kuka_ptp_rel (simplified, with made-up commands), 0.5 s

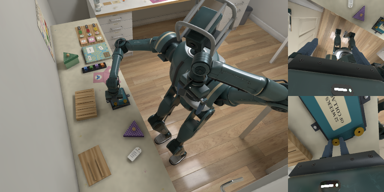R joints 64 53 -83 105 -109 81 168, 431 -240 40, 0 0 -100, -90 43 0, 22. L joints -6 136 50 111 -32 101 -129, 278 215 481, 0 0 -100, 0 -100 0, 110. Torso joints 412. Base. Camera 698 500 1114, -35 -51 -79, -84 54 2

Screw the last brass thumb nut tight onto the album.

R: PTP_REL {A1 0.03, A2 0.18, A3 -0.12, A4 0.23, A5 -0.01, A6 -0.12, A7 -1.91}
R: GRIP(33.2)
